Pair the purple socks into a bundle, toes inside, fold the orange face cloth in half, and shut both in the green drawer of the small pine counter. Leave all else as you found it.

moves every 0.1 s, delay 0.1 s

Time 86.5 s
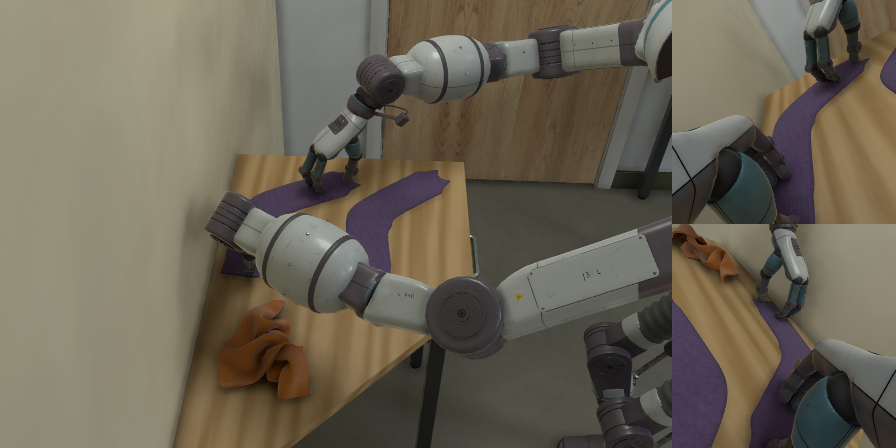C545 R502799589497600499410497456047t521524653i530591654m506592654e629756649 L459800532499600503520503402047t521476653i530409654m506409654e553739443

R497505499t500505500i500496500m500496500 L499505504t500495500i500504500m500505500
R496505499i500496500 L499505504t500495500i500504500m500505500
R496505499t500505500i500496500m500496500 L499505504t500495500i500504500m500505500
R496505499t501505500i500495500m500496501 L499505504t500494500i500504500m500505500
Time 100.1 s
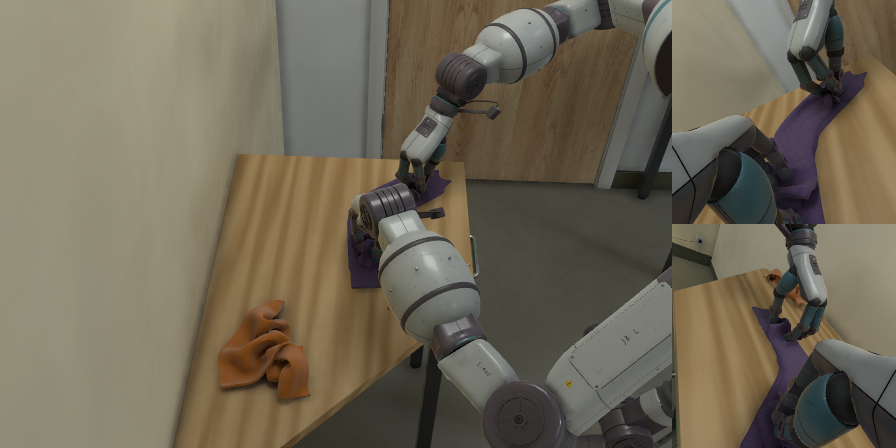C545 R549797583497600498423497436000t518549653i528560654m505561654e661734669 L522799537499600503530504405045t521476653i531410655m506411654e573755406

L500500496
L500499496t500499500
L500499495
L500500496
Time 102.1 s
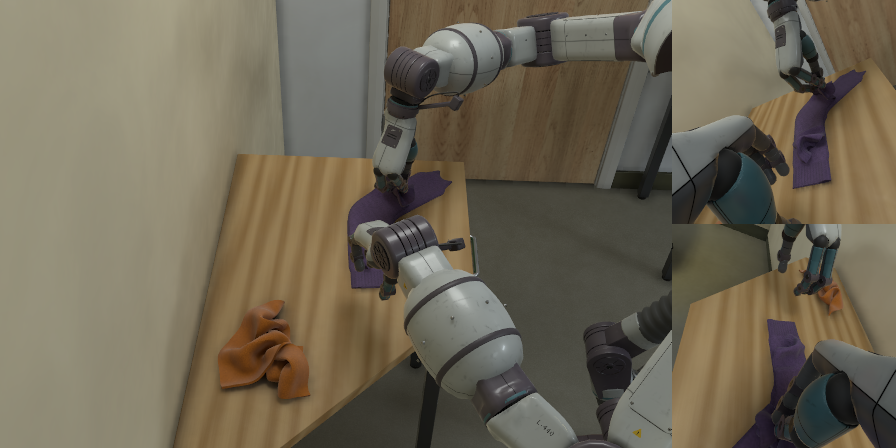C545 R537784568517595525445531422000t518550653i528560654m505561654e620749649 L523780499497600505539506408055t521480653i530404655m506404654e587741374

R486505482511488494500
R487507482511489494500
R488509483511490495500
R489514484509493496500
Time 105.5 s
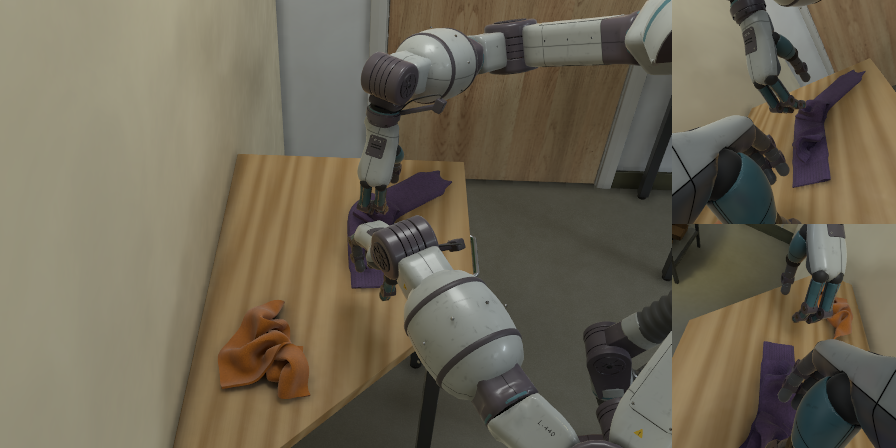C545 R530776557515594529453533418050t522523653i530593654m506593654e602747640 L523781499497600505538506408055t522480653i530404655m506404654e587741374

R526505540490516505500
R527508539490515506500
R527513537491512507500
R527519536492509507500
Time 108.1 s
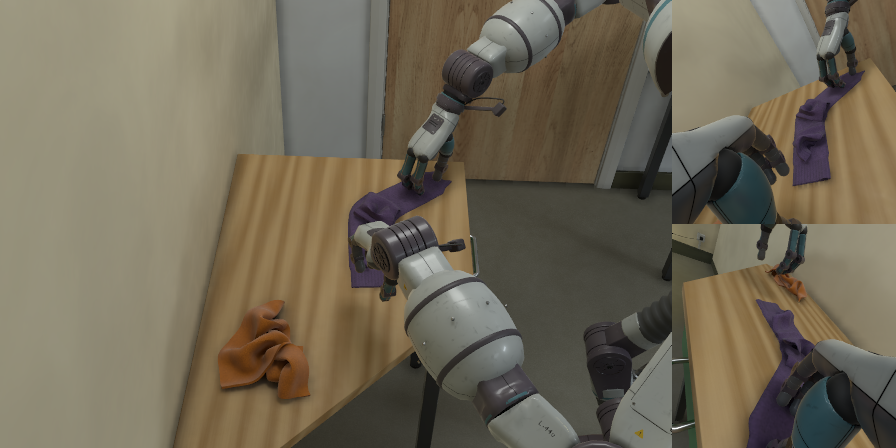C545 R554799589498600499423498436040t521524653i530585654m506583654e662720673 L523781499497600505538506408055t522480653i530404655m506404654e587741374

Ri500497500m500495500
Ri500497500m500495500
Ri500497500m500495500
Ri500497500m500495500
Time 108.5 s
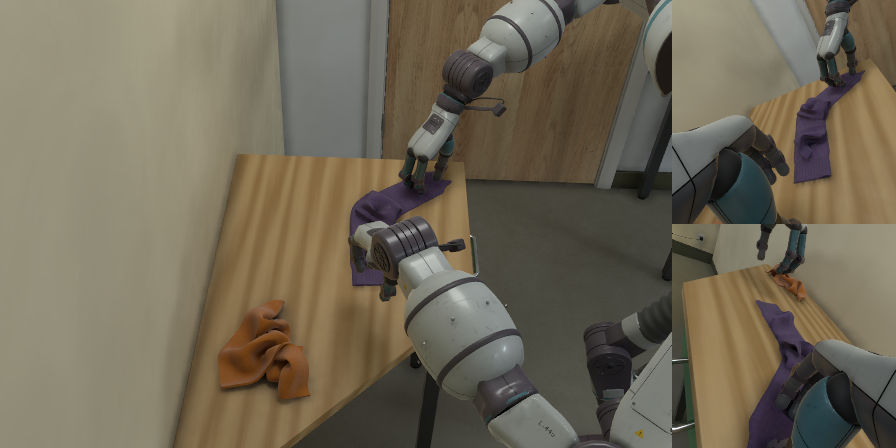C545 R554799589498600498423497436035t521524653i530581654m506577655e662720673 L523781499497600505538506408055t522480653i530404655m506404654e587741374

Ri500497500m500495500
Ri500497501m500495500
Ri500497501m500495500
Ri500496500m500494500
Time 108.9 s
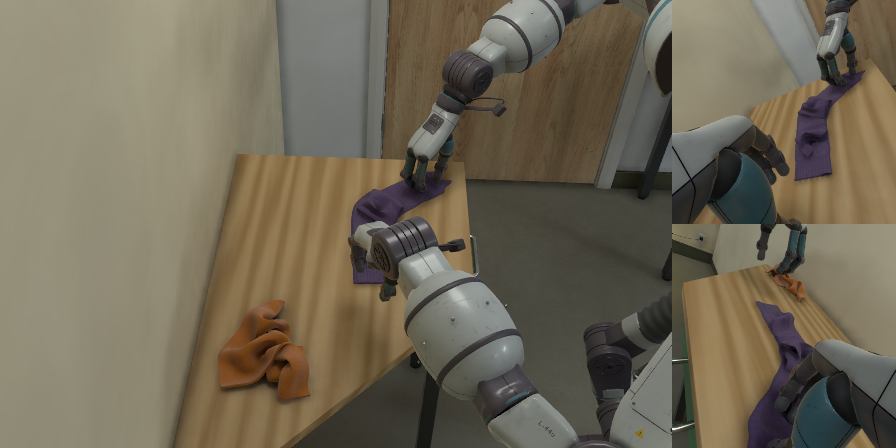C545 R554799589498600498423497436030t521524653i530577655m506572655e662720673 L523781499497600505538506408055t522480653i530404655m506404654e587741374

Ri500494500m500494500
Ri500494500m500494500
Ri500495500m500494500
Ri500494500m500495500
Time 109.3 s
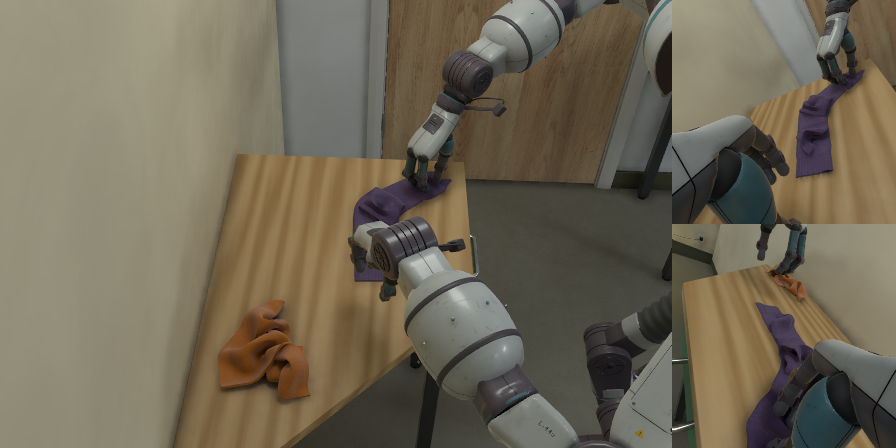C545 R554799589498600498423497436023t521524653i530571655m506565655e662720673 L523781499497600505538506408055t522480653i530404655m506404654e587741374

Ri500494500
Ri500494500
Rt500505500
Rt501517498i500492497m500496498
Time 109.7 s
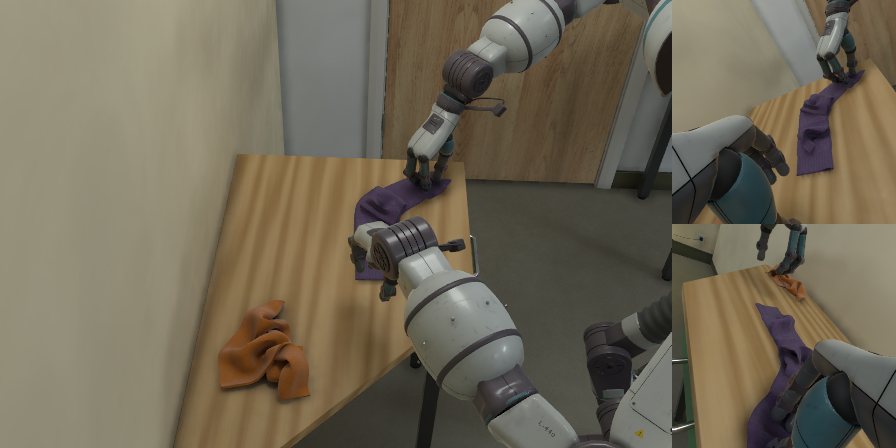C545 R554799589498600498423497436018t521524653i530564655m506561655e662720673 L523781499497600505538506408055t522480653i530404655m506404654e587741374

Rt502528495i499486494m501493496
Rt503532492i499483492m501491495
R499504499t503523493i499487494
R498503498t503522493
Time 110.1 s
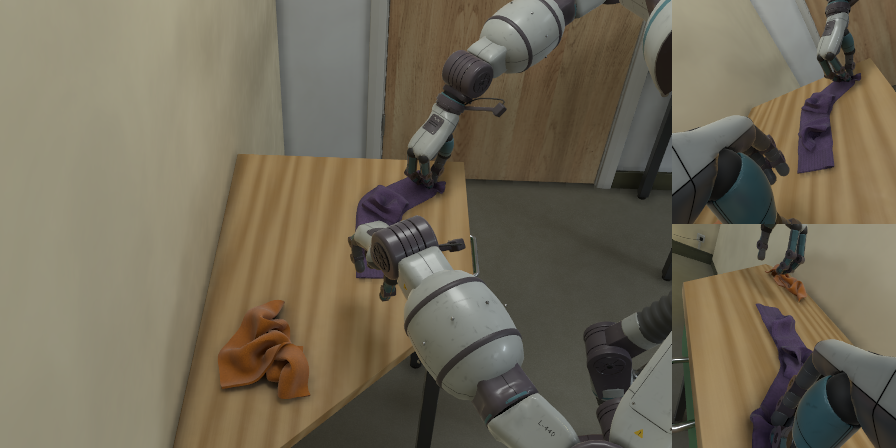C545 R554800589498600498423497436000t521539651i528557652m507556652e662720674 L523781499497600505538506408055t522480653i530404655m506404654e587741374

R497503498t503522493i500485494
R497503498t503523493
R497503498
R497503498t503523492
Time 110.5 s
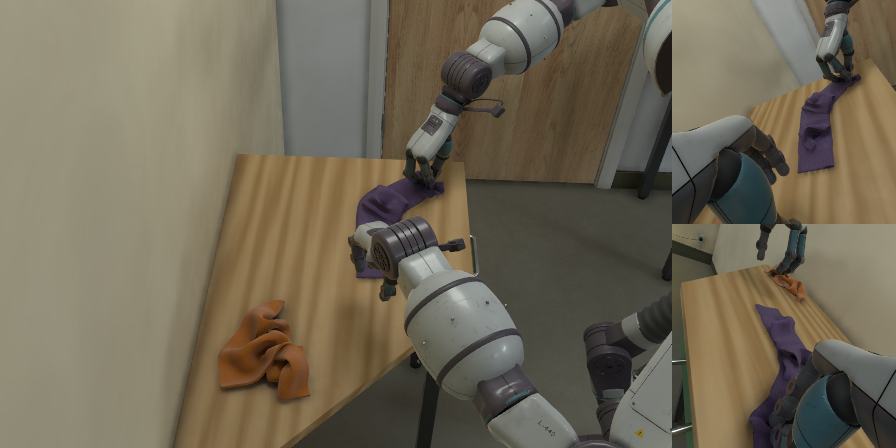C545 R553800588498600498423497436000t521541652i531554652m506556652e662721673 L523781499497600505538506408055t522480653i530404655m506404654e587741374

R497503498
R497503498
R497503498
R498503498
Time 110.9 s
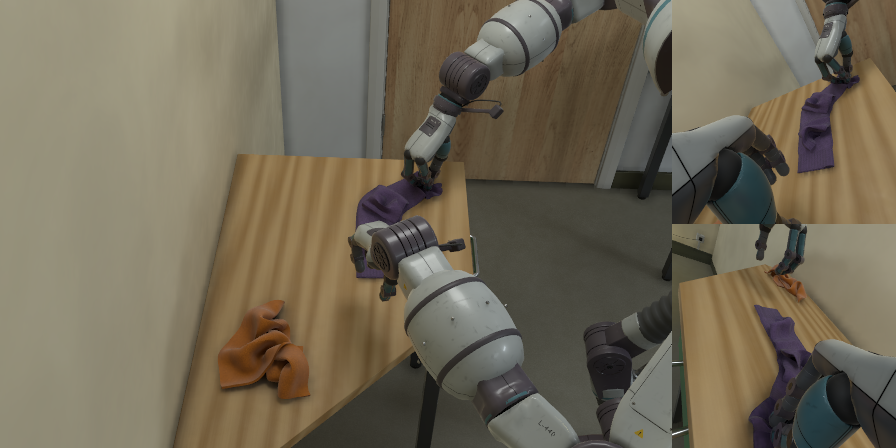C545 R552800587498600498423497436000t521541652i531554652m506556652e661723672 L523780499497600505538506408055t522480653i530404655m506404654e587741374

R498503498
R497503498
R497503498
R497503498
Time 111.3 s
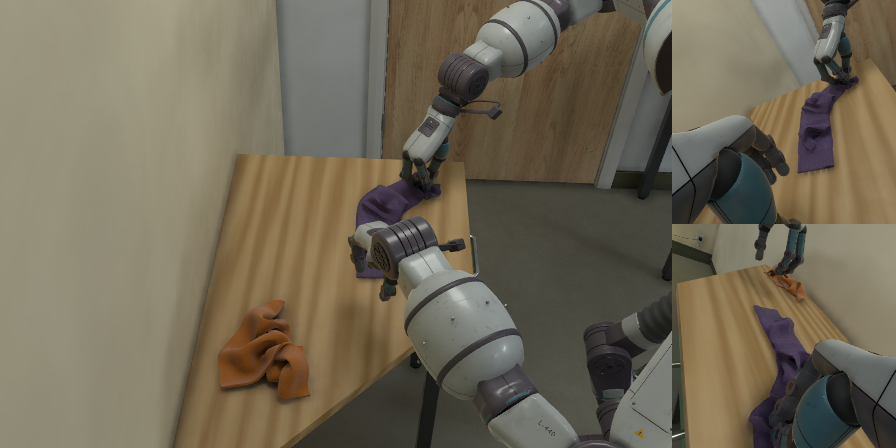C545 R551800586498600498423497436000t521541652i531554652m506556652e661724672 L523780499497600505538506408055t522480653i530404655m506404654e587741374

R498503498
R498503498
R497503498
R497503498
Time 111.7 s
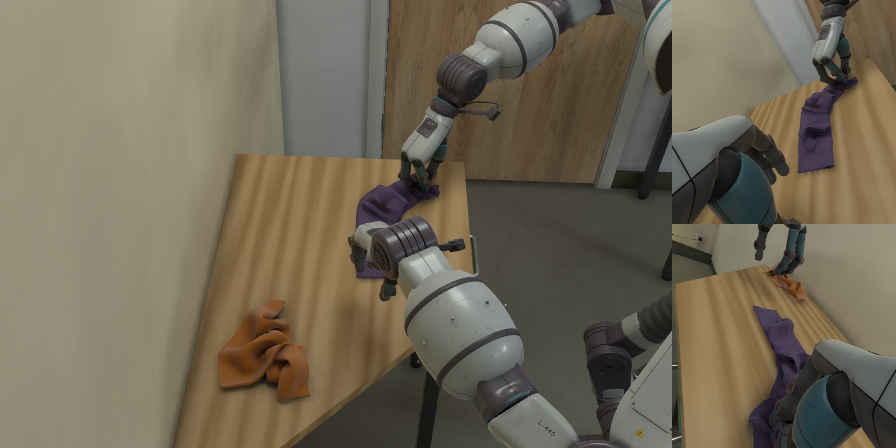C545 R550800586498600498423497436000t521541652i531554652m506556652e660726671 L523780499497600505538506408055t522480653i530404655m506404654e587741374

R497503498
R497503498
hold
R498501498500500499500
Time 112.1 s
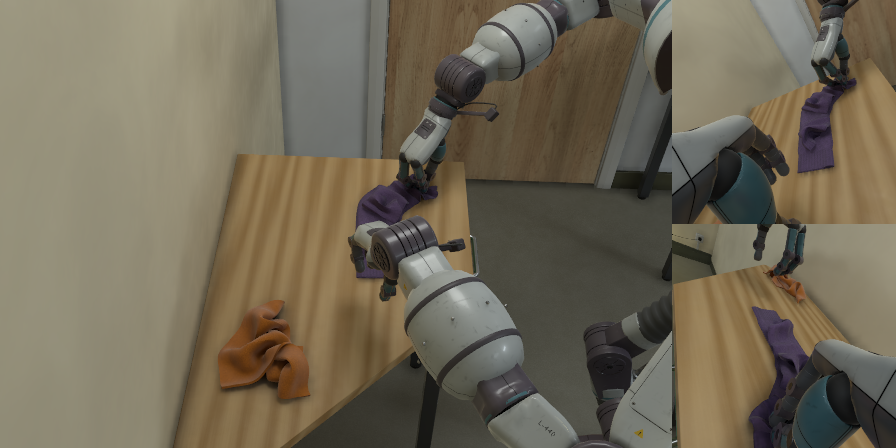C545 R549800585498600498423497436000t521541652i531554652m506556652e659727671 L523781499497600505538506408055t522480653i530404655m506404654e587741374

R493491492502500497500
R486481485505500495500
R483475482507499493500
R484476481508497492500
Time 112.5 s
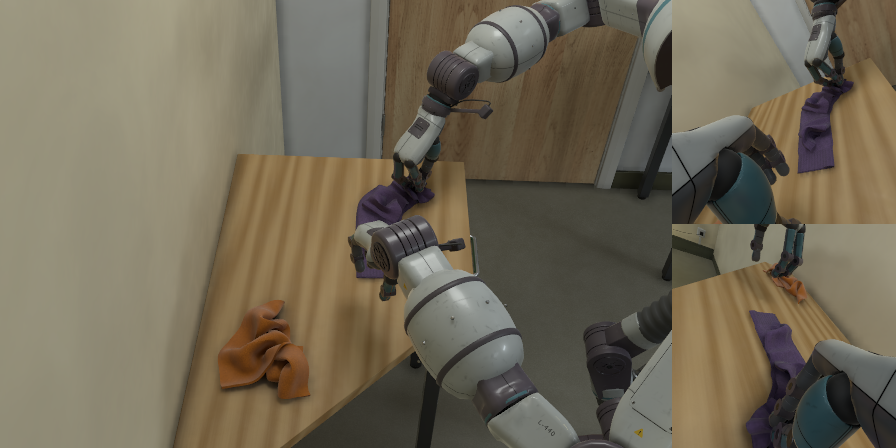C545 R546795581503600502423504436000t521541651i531554652m506556652e654732669 L523780499497600505538506408055t522480653i530404655m506404654e587741374

R485479482508493492500
R485483483508489492500
R486486483509486492500
R486489483510486492500
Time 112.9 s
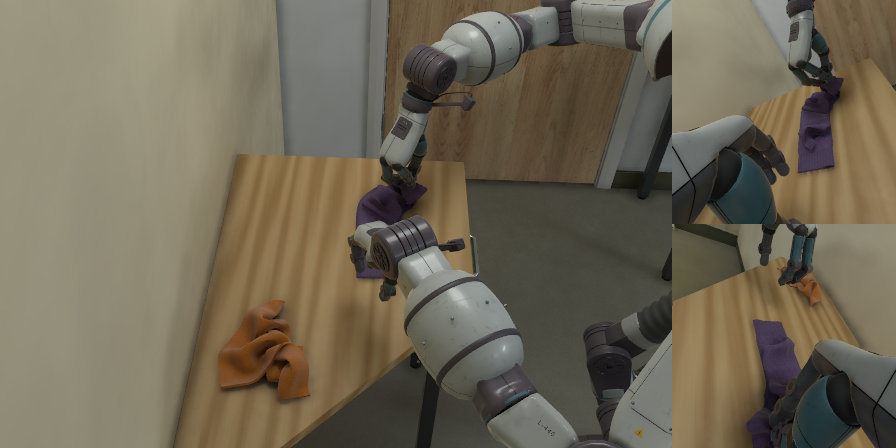C545 R541788575512599512430517430000t521541651i531554652m506556652e637741661 L523781499497600505538506408055t522480653i530404655m506404654e587741374

R486492482510487492500
R486496482510487492500
R486500482511487493500
R486503482512487494500
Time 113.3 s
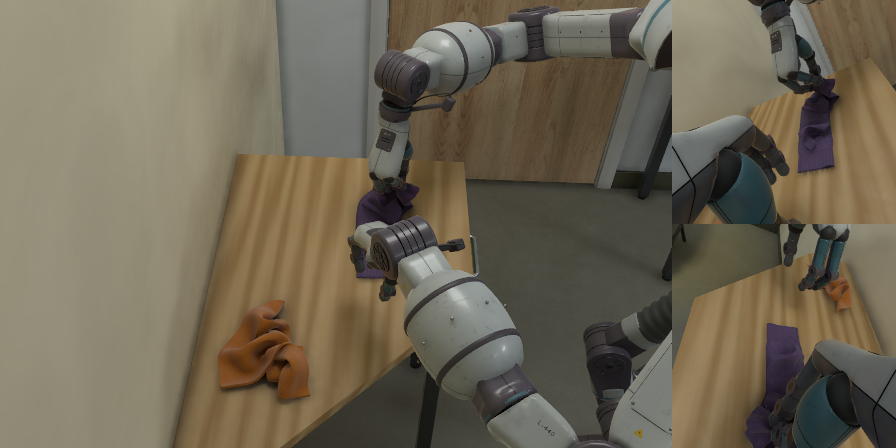C545 R535784568519593531450537422000t521542651i531554652m506556652e617745650 L523781499497600505538506408055t522480653i530404655m506404654e587741374

R487505483512487494500
R488506484511489494500
R488511484509493496500
R489514485507498497500
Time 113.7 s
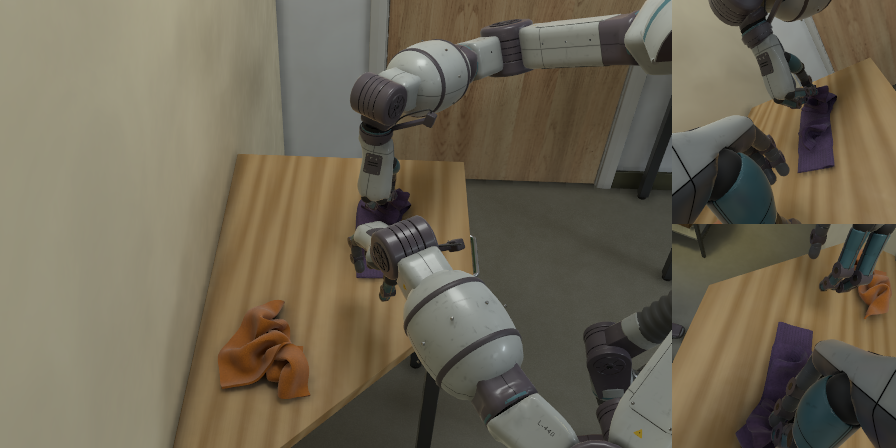C545 R530786563521586547466551421000t521542651i531554652m506556652e600746638 L523781499497600505538506408055t522480653i530404655m506404654e587741374

R493510490504500499500
R497503497502500500500
hold
hold
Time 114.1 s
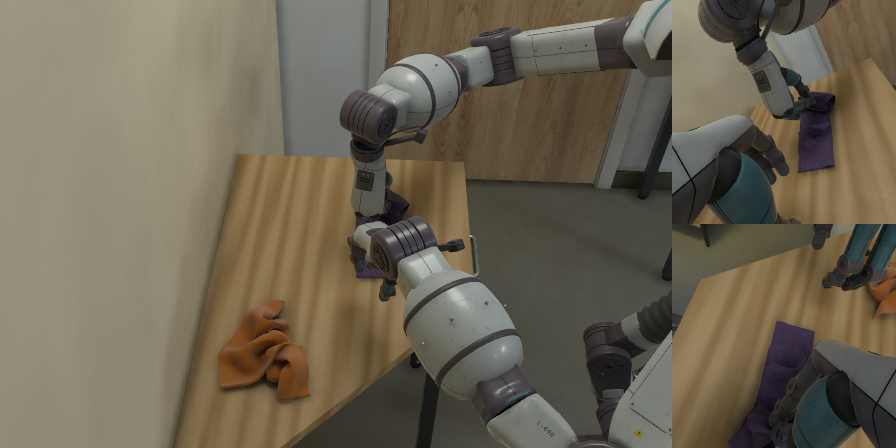C545 R527790559522582553469558425000t521542651i531554652m506556652e594748632 L522781499497600505538506408055t522480653i530404655m506404654e587741374

hold
Rt503521493
R500500499t503517495i498494497m500499499
R499500498t501504499i499509501m499513501
R499500497t501489502i500529505m499523503
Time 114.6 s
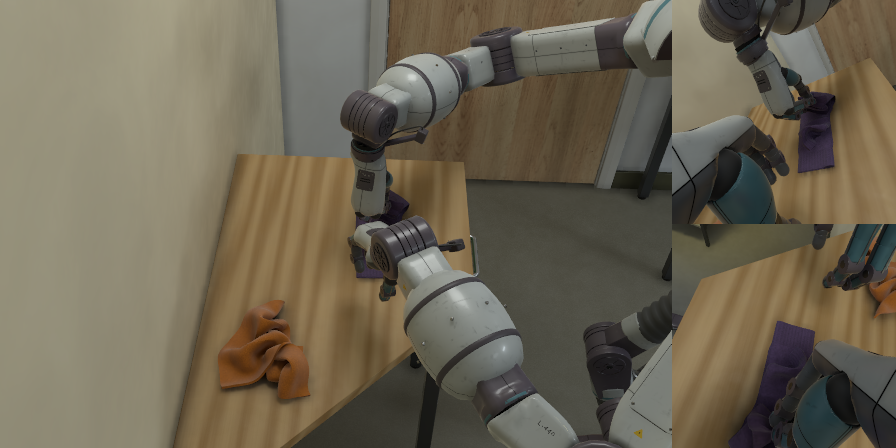C545 R527790559522582553469558425000t520543651i530555652m506558653e594748632 L523781499497600505538506408055t522480653i530404655m506404654e587741374

R499500497t501484502i500528502m500525501
R499499497t501484502i499522501m500516500
R499499498t500493501i499512499m500511500
R499499498t500498500i500506499
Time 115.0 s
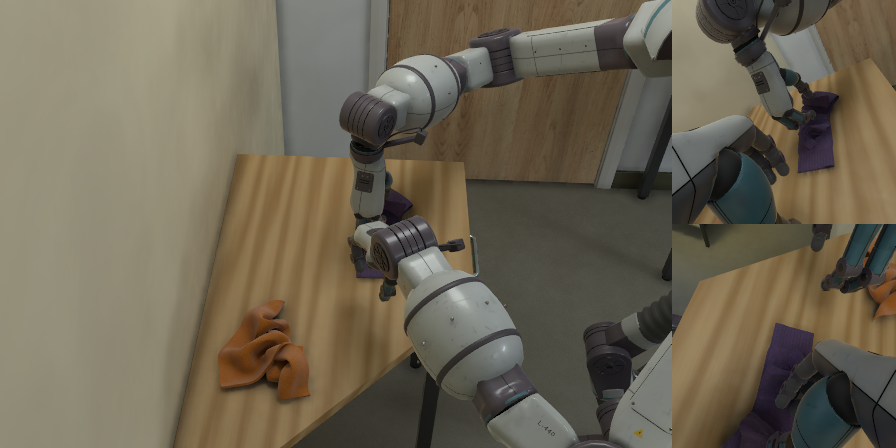C545 R526789558522582553469558425035t522528653i530584655m506583654e594748631 L523781499497600505538506408055t522480653i530404655m506404654e587741374

R499499497
R498499496
R498499494
R496499489
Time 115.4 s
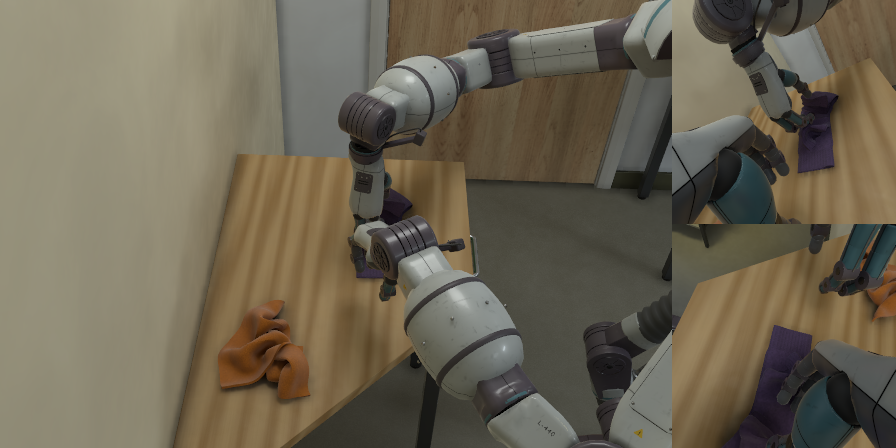C545 R526789556522582553469558425040t522528653i530589654m505588654e593748630 L523781499497600505538506408055t522480653i530404655m506404654e587741374

R493498482
R490497477
R489494474
R491484477e480490485
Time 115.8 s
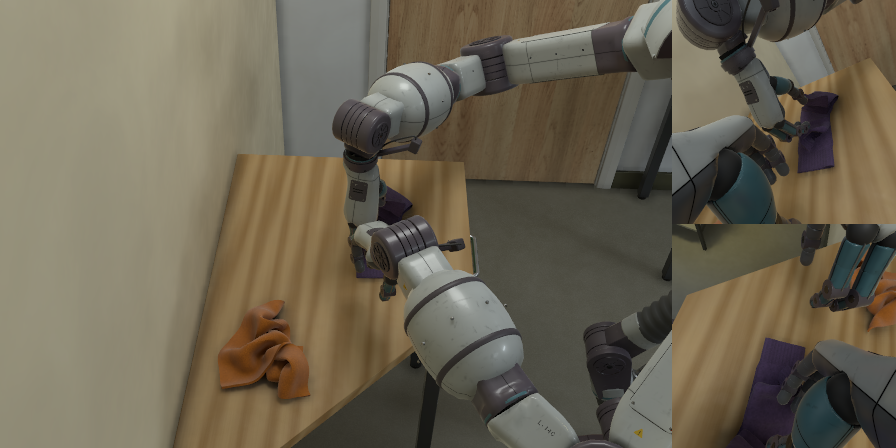C545 R523788549522582553469558425040t522528653i530589654m505588654e588749624 L523781499497600505538506408055t522480653i530404655m506404654e587741374

R493472483e479475495
R497459494e481461507
R503454505499501501500e488451520
R514466523495504503500e511460542
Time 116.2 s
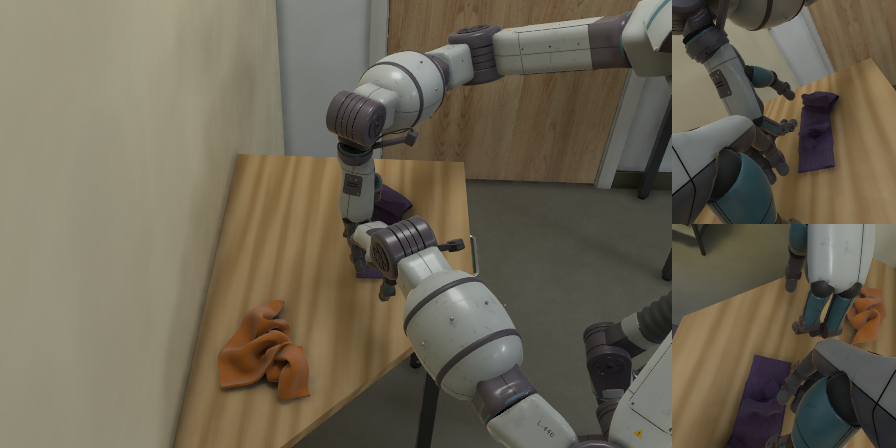C545 R520775543521582554468558425040t522528653i530589654m505588654e580740621 L522781499497600505538506408055t522480653i530404655m506404654e587741374

R524483539490508505500e538480557 L501501504500501500500
R530494548487510506500e557495562 L502507522501508500500
R531494549487511507500e565495559 L503511541502515500500
R531495548487511507500e570490556 L504516550502518500500
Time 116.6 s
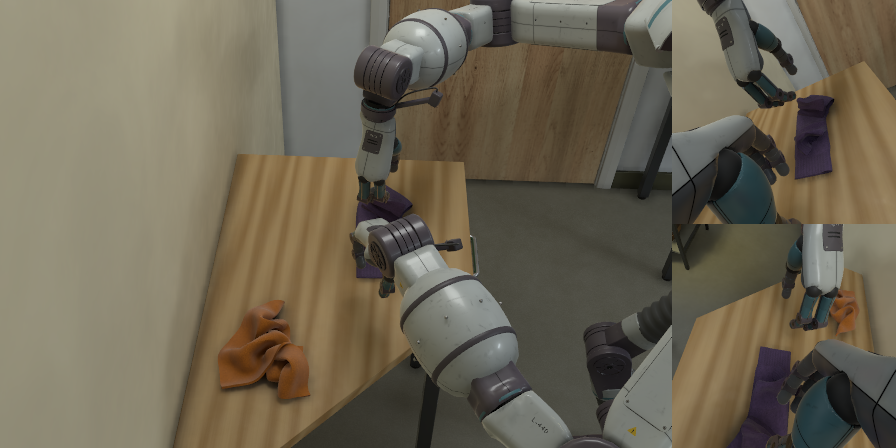C545 R530768557519590540456544422040t522528653i530589654m505588654e592729641 L523782505498600507531507405055t522480653i530404655m506404654e586742376

R530496546487511506500e574484553 L504517550502518500500
R530495545488511506500 L504517546503518501500
R530495545488510507500 L503516540503517501500
R529496545489510507500 L502518529502512500500
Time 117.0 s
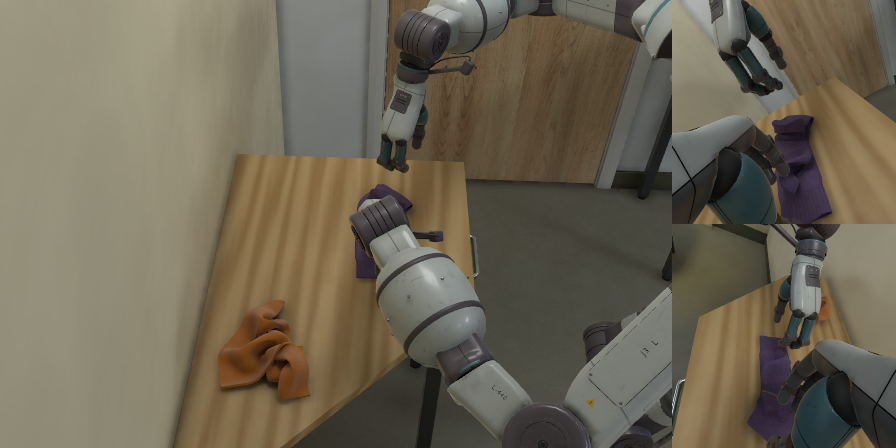C545 R542766575514597521441526424040t522528653i530589654m505588654e621723663 L525789525500599511505511401055t522480653i530404655m506404654e576748393

R528498545490511506500 L501519519
R526500546493512505500 L501522509500501500500
R525502547495513504500 L500524502
R524503547496513504500 L500517499
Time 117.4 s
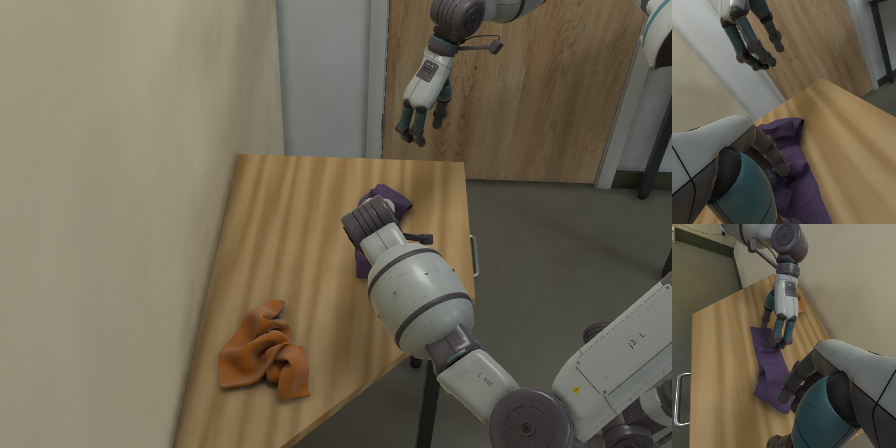C545 R553765594507599508428511432040t522528653i530589654m505588654e653704676 L526798532501599511497511401055t522480653i530404655m506404654e574753402

R524504548496513504500
R523505549496513505500 L500506500
R522505547496513504500 Li500501500
R515503532497509503500
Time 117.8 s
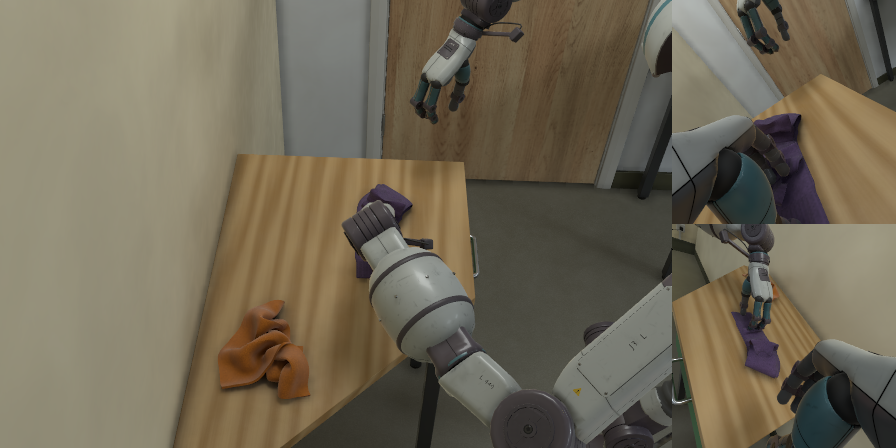C545 R563767613501600502416502446040t522528653i530589654m505588654e675677677 L526800532500599511498511401055t521479653i530404655m506404654e575754402

R505501514 L499505500501500500500
Lt501501501i499500500
hold
hold
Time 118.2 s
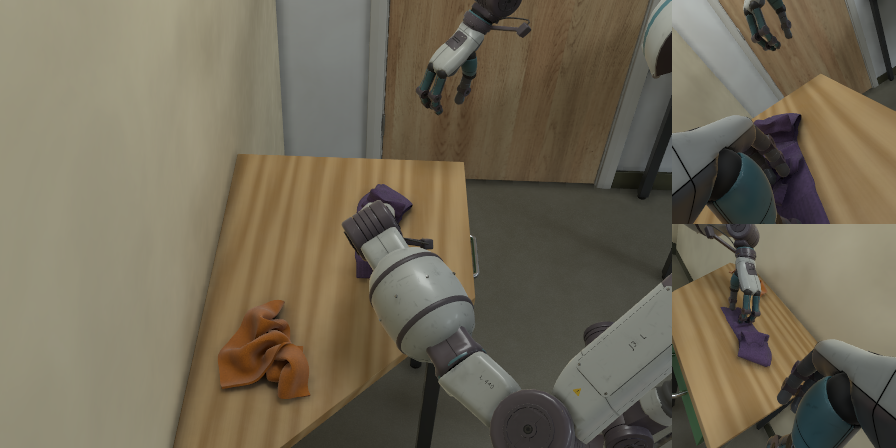C545 R566767619500600500413499451040t522528653i530589654m505588654e682666675 L525799532500599511497511401054t522479653i530405655m506404654e575754402

R500500500
Lt500498500i500503500m500503500
Lt500495500i501505500m500505500
L500505500m500505500
